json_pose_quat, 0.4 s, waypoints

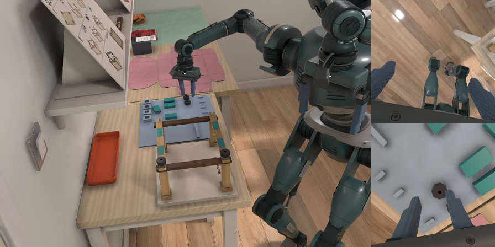R 201 -567 70, 0 0 -100, 46 -89 0, 38. L 449 214 397, 0 0 -100, 0 -100 0, 110. Base. Camera 1086 547 840, -51 -66 -55, -76 65 -8
{"right": {"position": [0.201, -0.567, 0.070], "rotation": [0.002, -0.971, -0.239, 0.000], "gripper": 0.038}, "left": {"position": [0.449, 0.214, 0.397], "rotation": [0.001, 1.000, 0.000, 0.000], "gripper": 0.110}, "base": [0.000, 0.000, 0.000]}

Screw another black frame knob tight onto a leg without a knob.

{"right": {"position": [0.192, -0.584, 0.062], "rotation": [-0.001, -0.960, -0.280, -0.001]}, "left": {"position": [0.449, 0.214, 0.398]}}
